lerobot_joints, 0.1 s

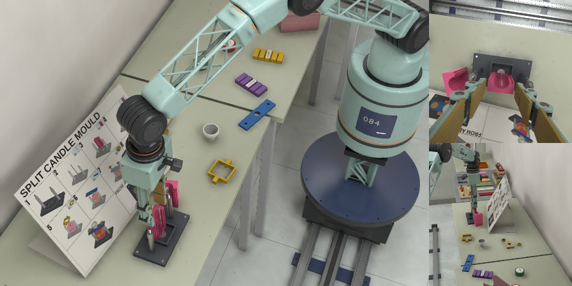R joints 30 50 65 0 64 -119, 876 -481 133, 0 0 -100, 100 0 0, 61. Torso joints 25. Base. Camera 1635 -8 1419, -61 -24 -76, -37 93 0
{"j1.pos": 29.6, "j2.pos": 50.3, "j3.pos": 65.3, "j4.pos": 0.0, "j5.pos": 64.3, "j6.pos": -119.5, "grip.pos": 35, "t1.pos": 24.8, "forward.pos": 0.0, "left.pos": 0.0, "turn_left.pos": 0.0}

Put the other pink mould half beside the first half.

{"j1.pos": 30.7, "j2.pos": 47.8, "j3.pos": 67.6, "j4.pos": 2.3, "j5.pos": 63.0, "j6.pos": -116.0, "grip.pos": 35, "t1.pos": 25.0, "forward.pos": 0.0, "left.pos": 0.0, "turn_left.pos": 0.0}
